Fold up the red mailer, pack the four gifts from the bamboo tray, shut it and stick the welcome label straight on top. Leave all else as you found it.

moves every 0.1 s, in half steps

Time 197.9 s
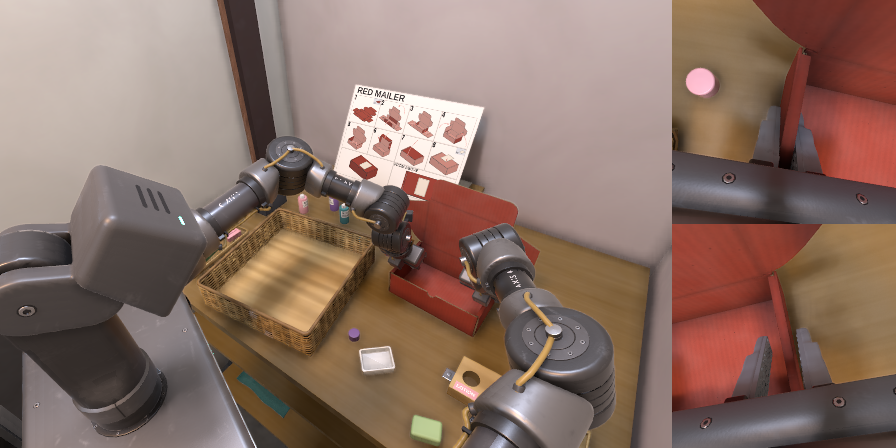C538 R579672394535584541576500436026e554600307 L541686435534585541577500436009e466601428

R500444446496508504500 L500502500502504500500
R531470430493516509500e525464458 L500502498502508500500
R549494420491522511500 L500502494500512498500
R549508419493524509500 L499502490500514498500
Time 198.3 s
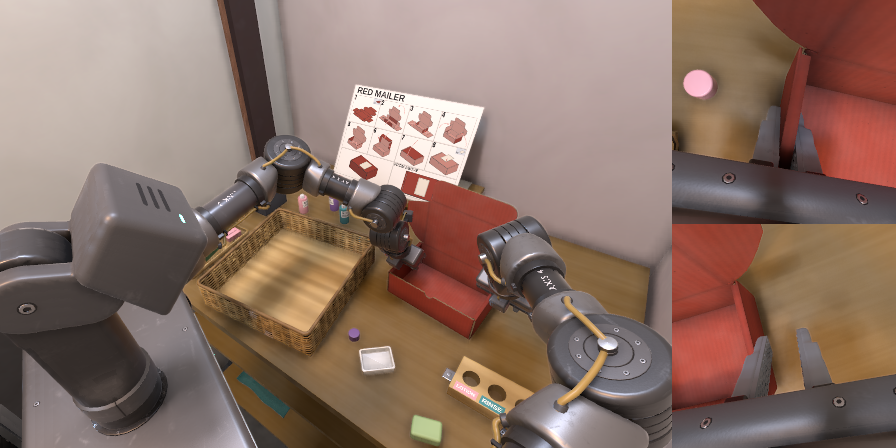C538 R585666380535588533569500427026e559592298 L540686434536585539574499432009e465600429

R541516429493520509500 L499502486502518500500
R532518444492516507500 L501502486502520500500
R523512460494512504500 L499502486502518498500
R514508475496508502500 L499502486500516498500
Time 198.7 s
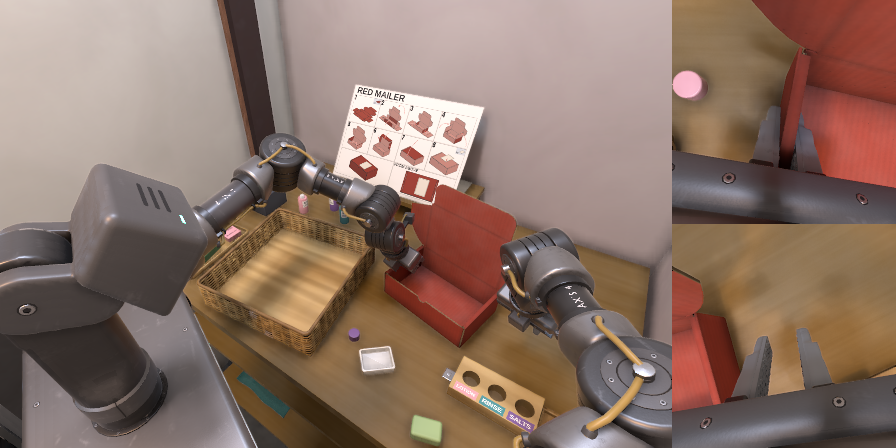C538 R591669369534590526561500420026e564593292 L540686431541585534565500424009e462600431

R507500487 L499502490500514500500
L502502494500510500500
R500500500 L500502496
hold
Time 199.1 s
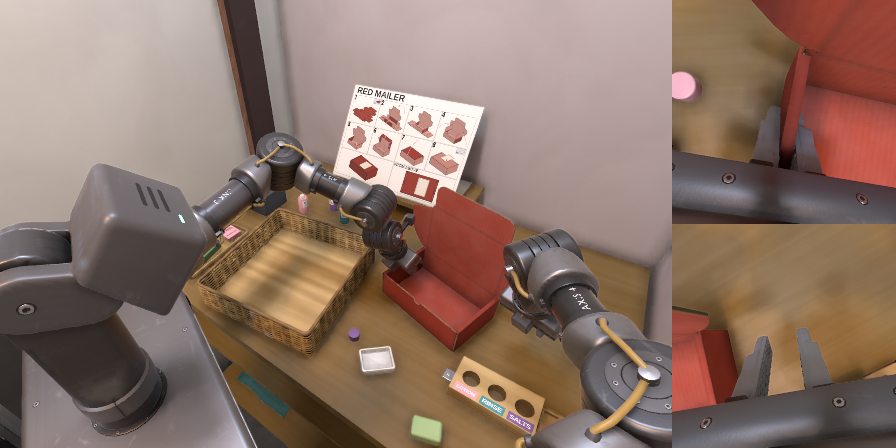C538 R592669368534590525560500420026e564593291 L540686430542585532560500420009e460600431

hold
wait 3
R500500498
R498500496
hold
